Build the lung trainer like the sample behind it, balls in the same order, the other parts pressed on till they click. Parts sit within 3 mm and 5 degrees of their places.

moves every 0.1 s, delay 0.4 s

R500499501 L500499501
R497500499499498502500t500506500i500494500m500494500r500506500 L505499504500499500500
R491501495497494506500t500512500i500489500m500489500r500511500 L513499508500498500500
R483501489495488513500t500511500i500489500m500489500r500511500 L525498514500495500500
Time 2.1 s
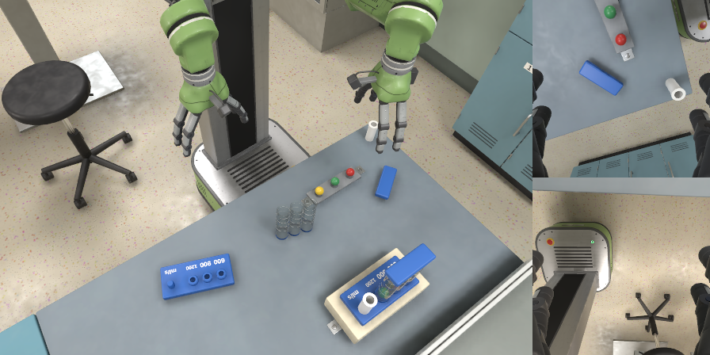C556 R467664393503600500421502439126t518426647i518574647m482574647r482426647e452629465 L556664399498600497482503598126t518574647i518426647m482426647r482574647e542620475

R476500482492482519500t500509499i500490499m500490499r500511499 L536497519500491500500
R473496475490478524500t500506500i500489500m500489500r500511500 L545497524500488500500
R472491470490475526500t500505500i500489500m500489500r500511500 L548497526500486500500
R474484467490474528500t500506500i500488500m500488500r500512500 L550496526500486500500
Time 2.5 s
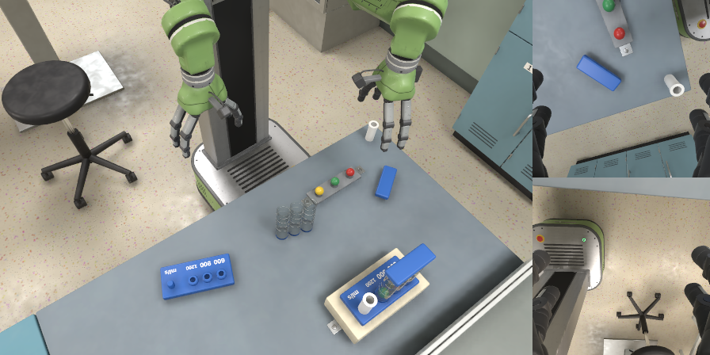C556 R464665391497600497425496434115t518435647i518565647m482565647r482435647e452629464 L560664401498600497480503598126t518574647i518426647m482426647r482574647e543620476

R478480465491474529500t500507500i500489500m500489500r500511500 L550496526500486500500
R484474464491474530500t500508500i500489500m500489500r500511500 L550496526500486499500
R489470463491474531500t500508500i500488500m500488500r500512500 L550497526500486499500
R496466464491475531500t500508500i500488500m500488500r500512500 L548498525501487499500
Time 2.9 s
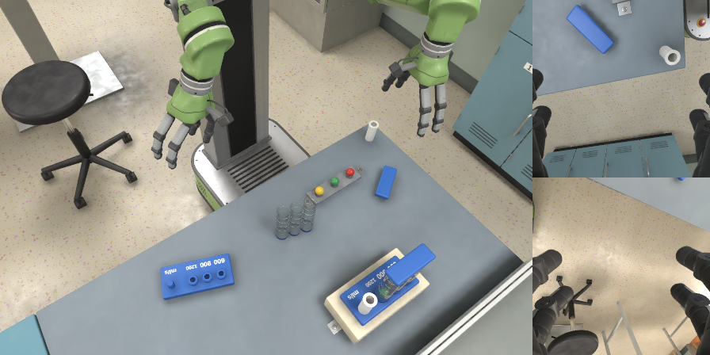C556 R451662379467592479457465417094t518443647i518553647m482553647r482447647e452631463 L579663411498600496462503593126t518574647i518426647m482426647r482574647e549621480

R502462465492476531500t500509500i500488500m500488500r500512500e501501499 L545500524501487500500
R509459467492476532500t500509500i500488500m500488500r500512500e501499499 L536503519500490500500
R515458468492477532500t500510500i500488500m500488500r500512500 L522507513500495499500
R522458471492477533500t500512500i500494500m500494500r500506500 L510506506
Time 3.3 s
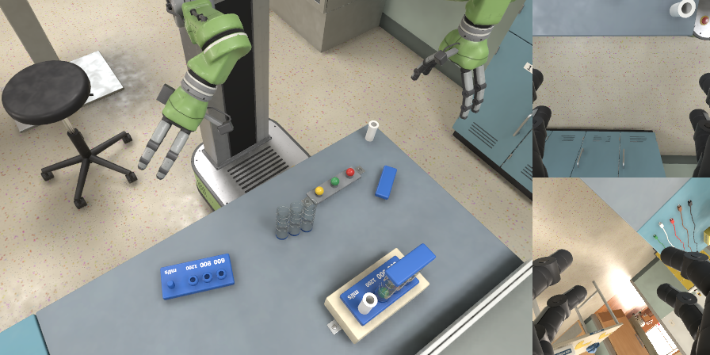C556 R445651363445568452509447415071t518453647i518539647m482539647r482461647e453633461 L600662421499600495444503583126t518574647i518426647m482426647r482574647e557620484

R528457474492478533500t500512500i500494500m500494500r500505500
R534458478492479534500t500512500r500503500 L499500501
R540460481492480534500t500505498i500490497m500490497r500510497
R546462486492480535500t500517494i500472489m500472489r500528489
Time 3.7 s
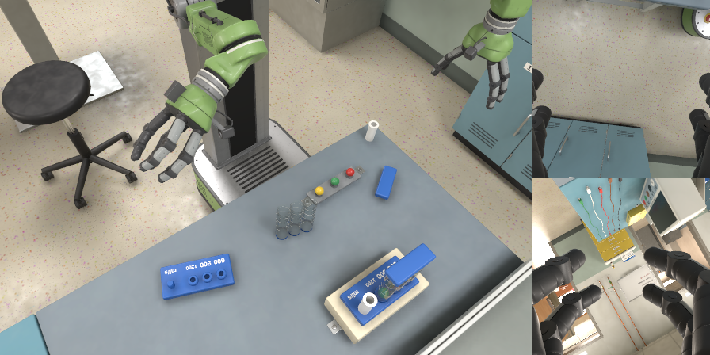C556 R449633348441535427558455432046t518464647i518526647m482526647r482475647e453633460 L614664428499600496435502576126t518574647i518426647m482426647r482574647e564620486

R551464490491481535500t500503499i500497499m500497499r500503499
R555467495490481535500t500512497i500487495m500487495r500513495
R558472499490482535500t500494503i500516505m500515505r500485505
R561477504490483536500
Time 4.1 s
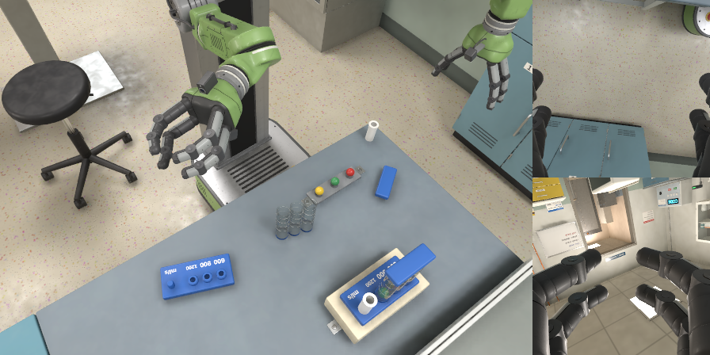C556 R465615338457501410589487457026t518476646i518518646m482518646r482482646e454634459 L614664428500600496435503576126t518574647i518426647m482426647r482574647e564620486

R563482508490483536500t500493503
R564488512489484535500
R564494515488484535500i500502501
R563501519487484535500
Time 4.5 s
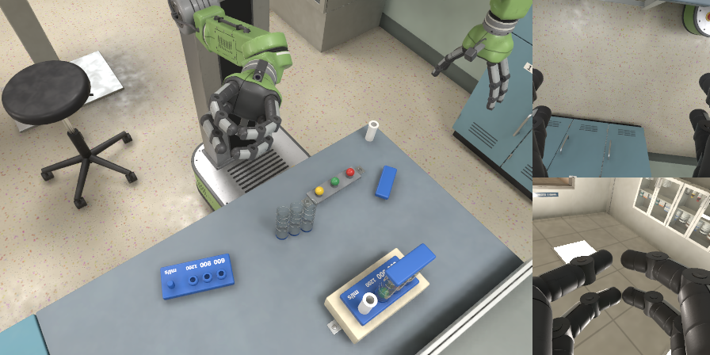C556 R489601336487474404593531480012t518484645i518511644m482512644r482488644e455635458 L614664428500600496435503576126t518574647i518426647m482426647r482574647e564620486

R563507522487484536500
R560513525487485536500
R557518528486485535500
R552525529485484535500
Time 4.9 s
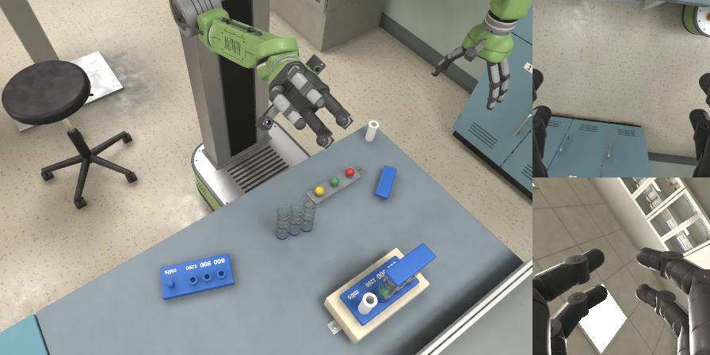C556 R517597341525462411570571489027t518479647i518521646m482521647r482479646e456635457 L614664428500600496435503576126t518574647i518426647m482426647r482574647e564620486

R549530530485484535500
R544535531485484534500
R538540532485484534500
R531545532484484534500
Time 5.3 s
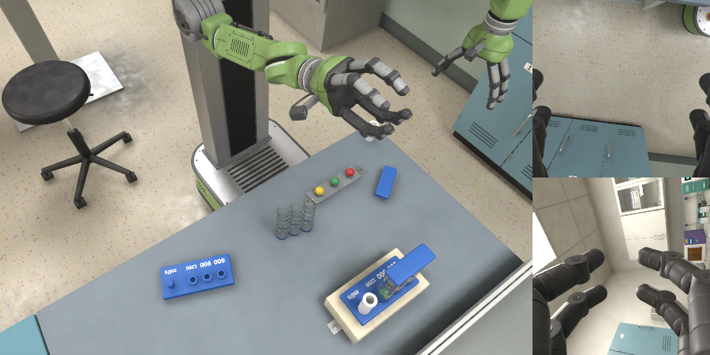C556 R543604351560468427529594483027t518479647i518521647m482521647r482478646e457638456 L614664428500600496435503576126t518574647i518426647m482426647r482574647e564620486

R524550531484484534500
R517553529485483533500
R510554527485482533500
R502556525485482533500
